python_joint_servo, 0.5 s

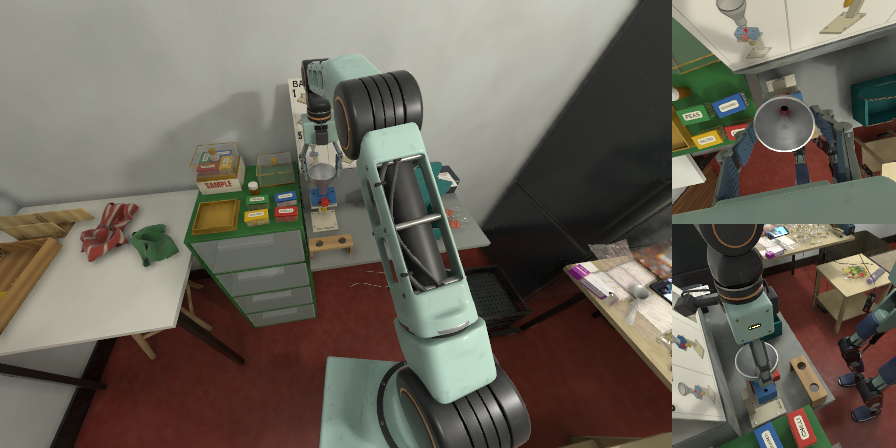R joints -24 48 -5 58 5 74 5, 623 232 249, 0 1 -100, 24 -97 -1, 89. Torso joints 379. Camera -3 141 731, 65 5 -76, 7 -100 0
arm.servo_j([-0.415, 0.837, -0.092, 1.007, 0.079, 1.299, 0.089])
arm.gripper.move(0.089)
torso.move(0.379)

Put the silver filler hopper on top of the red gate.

arm.servo_j([-0.415, 0.846, -0.090, 1.021, 0.080, 1.275, 0.089])
arm.gripper.move(0.081)
